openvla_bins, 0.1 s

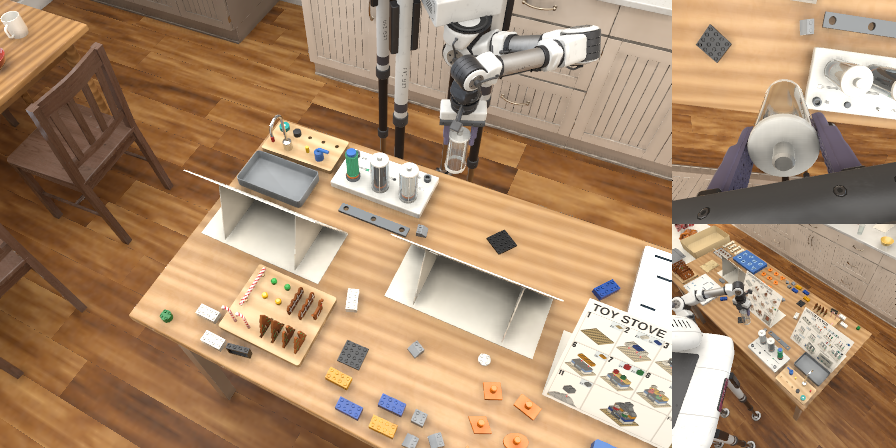R 324 -223 1453, 8 56 82, -99 -6 14, 55. Base. Camera 2249, -8 -56 -82

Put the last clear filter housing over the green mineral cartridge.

111 122 132 127 122 120 104 128 128 128
